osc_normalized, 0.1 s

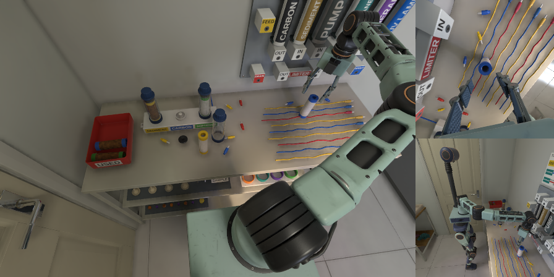R 532 -403 165, 0 4 -100, -74 -67 -2, 65. Base. Head -8 57. Camera -11 126 743, 54 -7 -84, -13 -99 0

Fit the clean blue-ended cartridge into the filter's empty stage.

[0.005, -0.022, -0.011, -0.008, -0.004, 0.003, 0.06, 0.000, 0.000, 0.000, 0.000, 0.000]
